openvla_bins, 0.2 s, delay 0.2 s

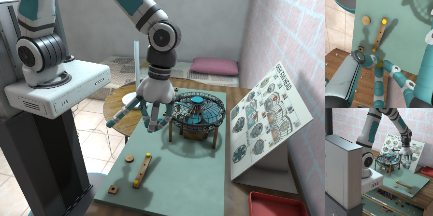R -35 52 650, -17 90 40, 65 40 -64, 8, tips 0 -10 144, 112 -37 130, 8 10 145, -7 11 145, -111 -36 131. Base. Camera 567, 0 -85 -52

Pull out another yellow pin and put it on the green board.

120 162 141 128 128 128 28 128 128 128 128 128 128 128 128 128 128 128 128 128 128 128 128 128 128
